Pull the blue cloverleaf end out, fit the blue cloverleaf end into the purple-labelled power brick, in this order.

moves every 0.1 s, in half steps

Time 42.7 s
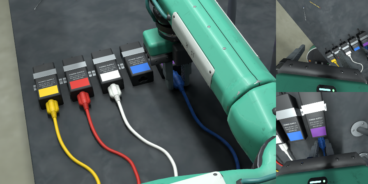C545 R506657408501600499596500527021e533614321 L438611453499600500587500451110e346568445

R495498507
R495498510
hold
L499500498
R495498512
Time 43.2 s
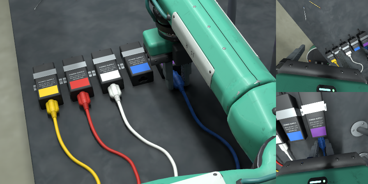C545 R506657408501600499596500527021e533614321 L438611453499600500587500451110e346568445

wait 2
R493498514
hold
R494498511
R497498503
R499496496
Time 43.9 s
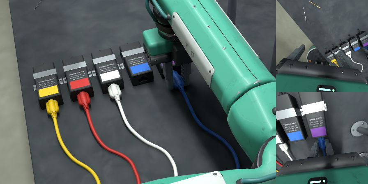C545 R506657408501600499596500527021e533614321 L438611453499600500587500451110e346568445

R499496493
R499494493 L496496498
L497496497
R499496498
R495498504
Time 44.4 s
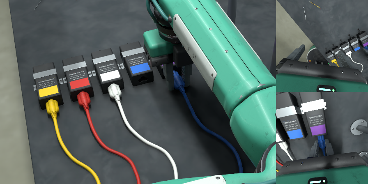C545 R506657407500600501596500526021e534614319 L438611453499600500587500451110e346568445

R494498508 L499498498
R494498511 L497498500
R494498511
hold
R497498503
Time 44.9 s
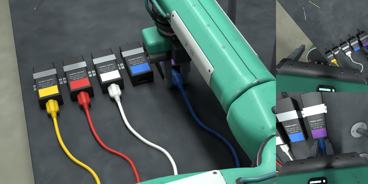C545 R505657409500600500596500526021e533614321 L438611453499600500587500451110e346568445

hold
L497500500
hold
R495498512
R491498524503498500500
R490498525
R491498524
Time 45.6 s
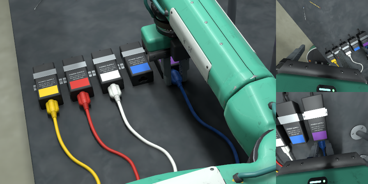C545 R505657411501600500596500527021e532614323 L438611453499600500587501451110e346568445

R491498524
R491498524506500500500
R491498521
hold
hold
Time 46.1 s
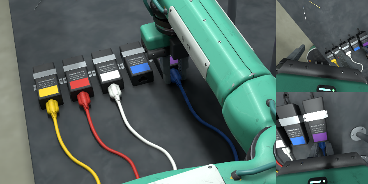C545 R505657411500600499596500527021e532614325 L438611453499600500587501451110e346569445

R493498514506500500500
R495498507503500500500
R497498500
R499498496502502499500
R499498496 L497496497
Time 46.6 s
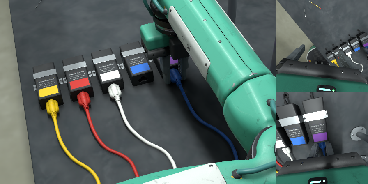C545 R505657412501600499596499527021e532614324 L437612454499600499587500451110e345569445

R498498494 L499496496
hold
R499498493500500500500
hold
hold
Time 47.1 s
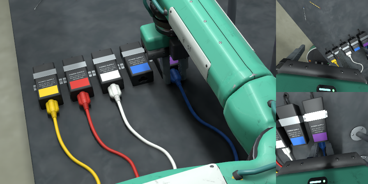C545 R505657412501600500596499527021e532614323 L438611453499600500587500451110e346568445

R499498496
R499496498500500500521
R497496500e498494507 L496498498
hold
R497500500 L497500500
